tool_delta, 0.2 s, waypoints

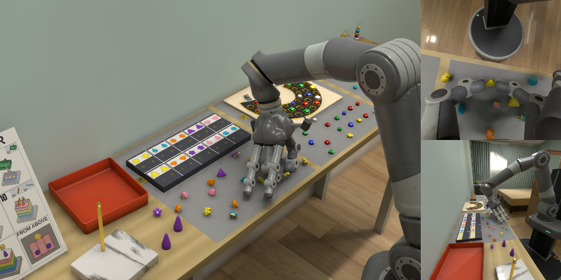R 233 927 1119, 28 91 -31, -60 -9 -80, 17, tips 0 -23 158, 30 124 157, 0 18 160, -30 125 157. Base. Camera 939, 3 59 81, 100 -5 0

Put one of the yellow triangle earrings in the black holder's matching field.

R511518447500500500485t500502499i500492507m500497499r500490508 B500500500
